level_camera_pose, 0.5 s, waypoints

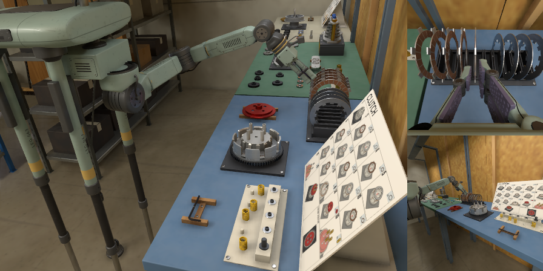R 371 441 1202, 67 71 -21, -29 0 -96, 13. Base. Camera 605, -4 49 87, 100 8 0
R593610551567571479471500404013 B500500500

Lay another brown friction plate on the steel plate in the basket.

R599617548568571479471500404013
